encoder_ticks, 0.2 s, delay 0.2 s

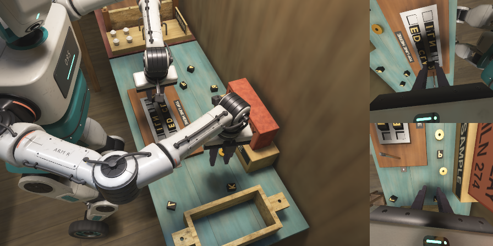R joints 98 28 -97 66 97 -91 -60, 580 -208 82, -1 -1 -100, 99 13 -1, 33. L joints 109 6 -103 93 112 -97 9, 375 44 99, -9 32 -94, -96 -27 0, 25. Torso joints 317. Base. Camera 437 -598 845, 4 57 -82, 100 -4 3
3160,2369,948,2795,3155,1016,1362,33,3288,2112,873,3109,3318,939,2148,25,317,0,0,2048

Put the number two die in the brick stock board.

3120,2352,953,2607,3136,1033,1214,33,3268,2084,866,3109,3314,966,2204,0,317,0,0,2048
